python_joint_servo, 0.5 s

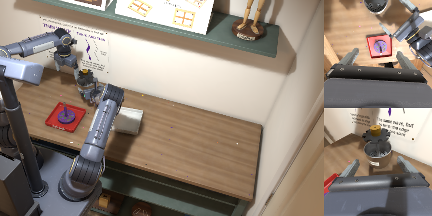R joints -18 68 4 81 143 23 2, 641 155 100, 61 68 -41, 75 -66 0, 110. L joints 14 34 37 73 -39 87 -160, 531 212 271, 1 0 -100, -9 -100 0, 110. Torso joints 513. Base. Camera -615 -737 1520, 66 23 -72, 41 -91 8
right.servo_j([-0.306, 1.179, 0.078, 1.421, 2.493, 0.395, 0.036])
right.gripper.move(0.110)
left.servo_j([0.244, 0.594, 0.650, 1.282, -0.678, 1.511, -2.800])
left.gripper.move(0.110)
torso.move(0.513)
base.move(0.000, 0.000, 0.000)

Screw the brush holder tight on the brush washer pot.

right.servo_j([-0.290, 1.082, 0.086, 1.534, 2.503, 0.404, 0.017])
left.servo_j([0.244, 0.594, 0.650, 1.281, -0.679, 1.511, -2.799])
